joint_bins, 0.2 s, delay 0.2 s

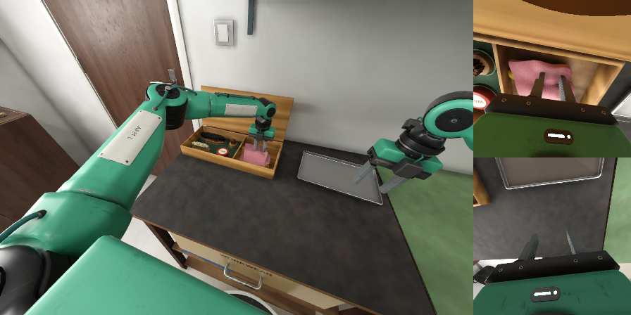R joints 95 52 -80 113 103 -95 63, 519 -216 180, -1 14 -99, 0 -99 -14, 60. L joints 99 18 -115 62 108 -74 39, 743 137 31, 0 0 -100, -2 -100 0, 30. Torso joints 504. Camera 134 28 522, 70 26 -67, 35 -94 0

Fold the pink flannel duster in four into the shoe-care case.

128 128 128 128 128 128 128 138 141 134 128 134 131 124 127 96 128
